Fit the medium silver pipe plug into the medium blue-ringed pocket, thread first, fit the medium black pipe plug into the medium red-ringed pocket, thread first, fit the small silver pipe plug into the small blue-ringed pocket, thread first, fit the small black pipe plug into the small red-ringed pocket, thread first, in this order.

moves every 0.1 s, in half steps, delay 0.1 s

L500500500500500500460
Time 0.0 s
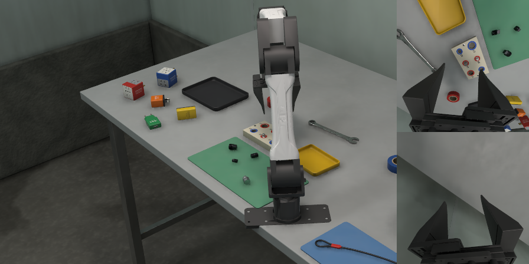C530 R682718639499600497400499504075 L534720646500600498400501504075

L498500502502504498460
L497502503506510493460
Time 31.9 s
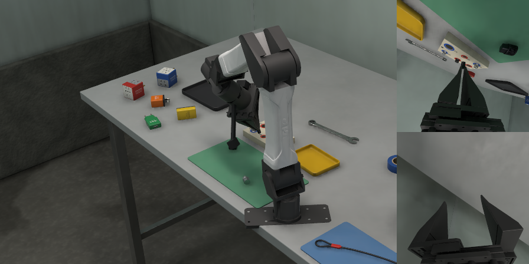C530 R682718639499600497400499504075 L520730643548572550418516555006

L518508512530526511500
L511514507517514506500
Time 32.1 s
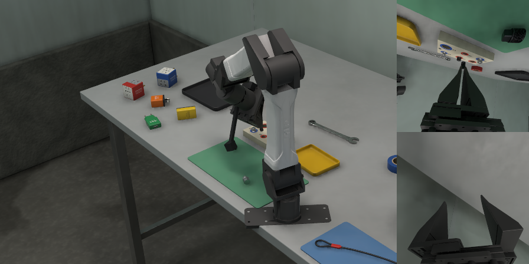C530 R682718639499600497400499504075 L522730645551567554426502567006

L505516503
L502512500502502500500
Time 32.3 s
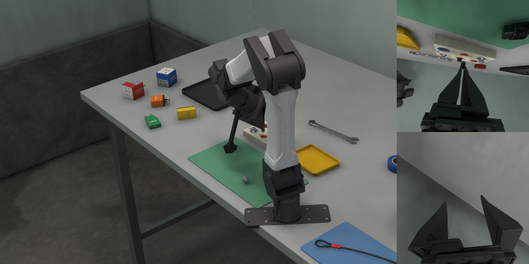C530 R682718639499600497400499504075 L523732646552565556429496571006

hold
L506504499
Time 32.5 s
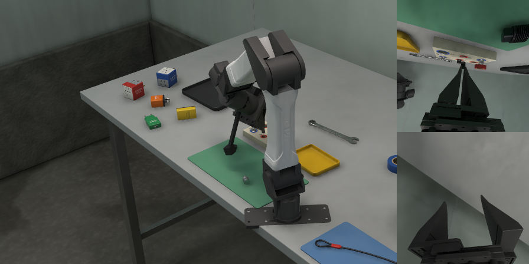C530 R682718639499600497400499504075 L522733646551565556429495571006

hold
L502504498498502500500
L502504498493500505500
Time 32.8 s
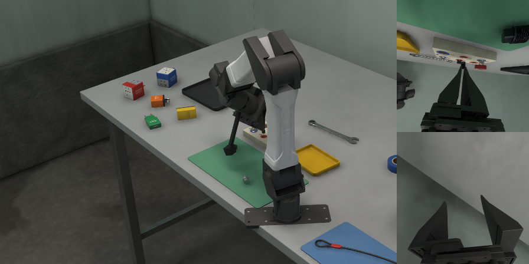C530 R682718639499600497400499504075 L523733646552565556430495571006

L502502500489498512500
L499498504488498518500
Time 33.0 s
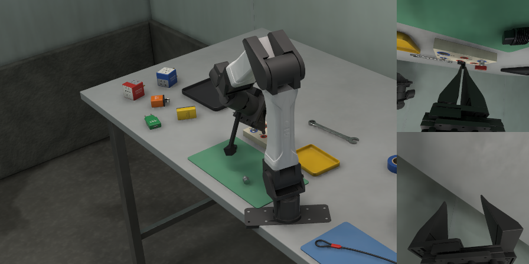C530 R682718639499600497400499504075 L523733646551566555430496571006

L499498504487498520500
hold
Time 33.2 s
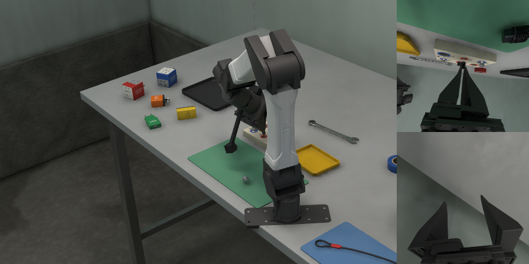C530 R682718639499600497400499504075 L523733646547571552429495571006

L502500500495500505500
hold
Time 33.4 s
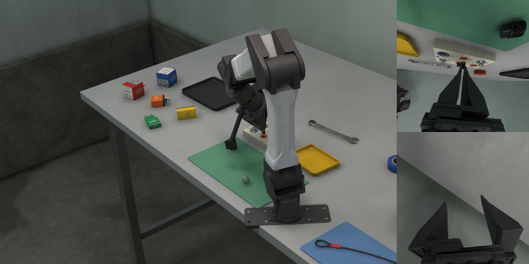C530 R682718639499600497400499504075 L523733646543575550429494571006

hold
L502504500500500502500
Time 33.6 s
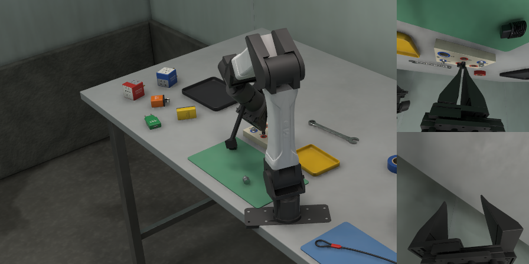C530 R682718639499600497400499504075 L523733646543575549430494571006

L502508500
L500514498
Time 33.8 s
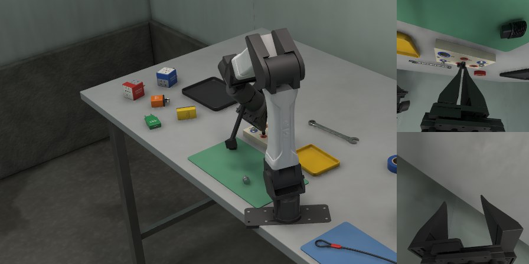C530 R682718639499600497400499504075 L523733646543576549430494571006

L501516496498498502500
L503516497498500502500
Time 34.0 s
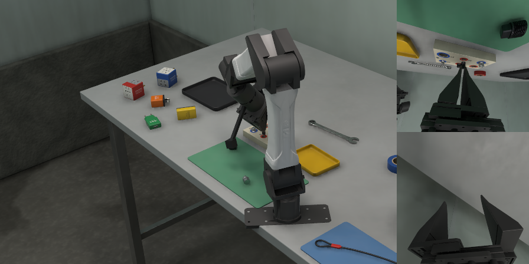C530 R682718639499600497400499504075 L523734646543575550430493571006

L500514498
L500514498
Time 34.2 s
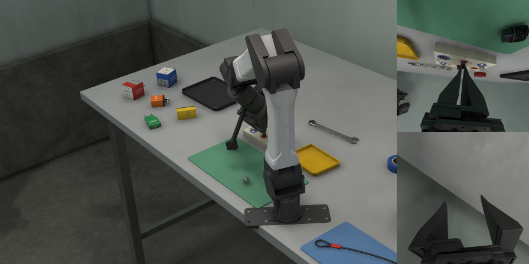C530 R682718639499600497400499504075 L523735646542576549430493571006

L501514496
L499516496
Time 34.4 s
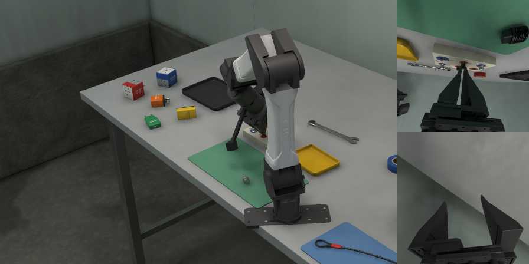C530 R682718639499600497400499504075 L523736646542576550430493571006

L501514496
hold
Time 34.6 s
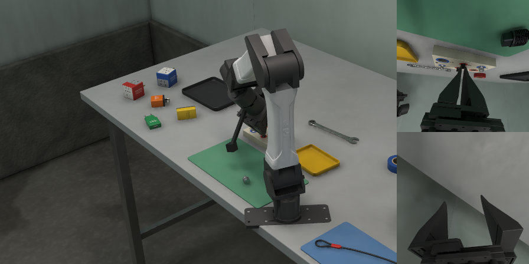C530 R682718639499600497400499504075 L523737646542576550429493570006

hold
L500500500500500500500
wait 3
L500502500500500500510
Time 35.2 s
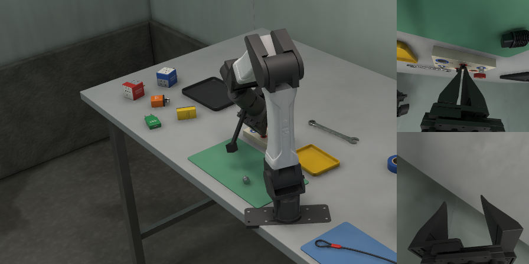C530 R682718639499600497400499504075 L523737646542576550430493571006

hold
hold
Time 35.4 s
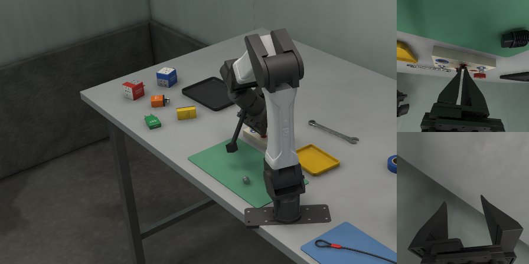C530 R682718639499600497400499504075 L523737646542576550429493570016

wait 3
L500490500
L498478500502500500500
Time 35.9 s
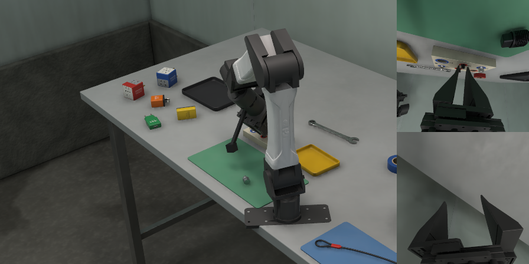C530 R682718639499600497400499504075 L523737646542576550429492570016

L495454497
L490432491
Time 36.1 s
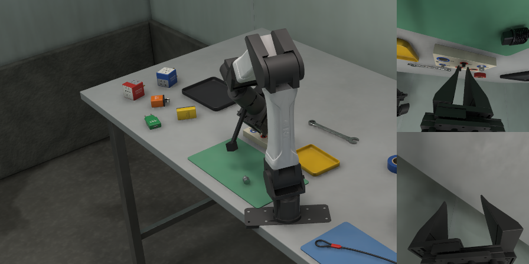C530 R682718639499600497400499504075 L523735646542576550429493570016

L481412485
L476408480
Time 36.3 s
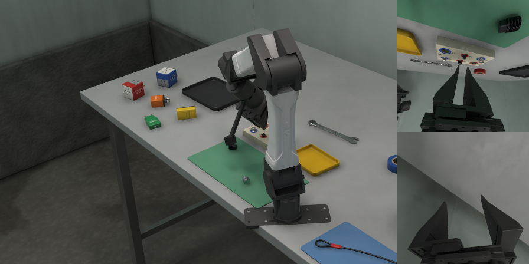C530 R682718639499600497400499504075 L521729645542576550429492570016

L480424479
L486446480
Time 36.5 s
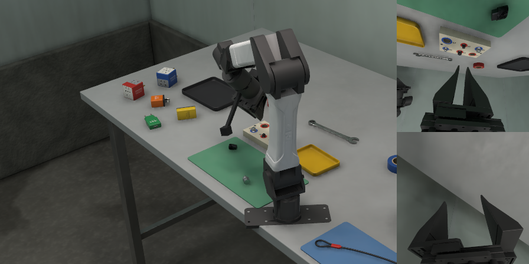C530 R682718639499600497400499504075 L519720643542576551429492570016

L494470488
hold
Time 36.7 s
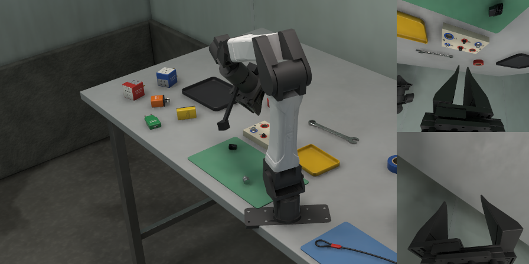C530 R682718639499600497400499504075 L518716641542576550429492570016

hold
hold
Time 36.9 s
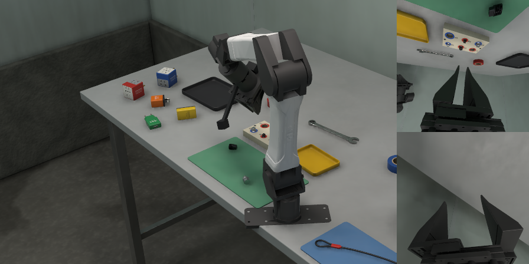C530 R682718639499600497400499504075 L518716641542576550429493570016

hold
hold
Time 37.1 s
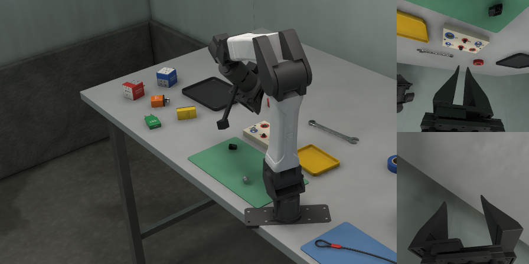C530 R682718639499600497400499504075 L518716641542576550429493570016

hold
hold
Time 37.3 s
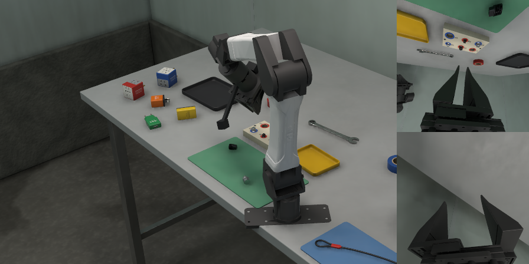C530 R682718639499600497400499504075 L518716641542576550429493570016

hold
hold
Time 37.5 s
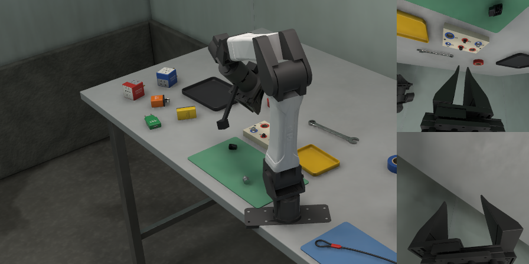C530 R682718639499600497400499504075 L518716641542576550429493570016

done
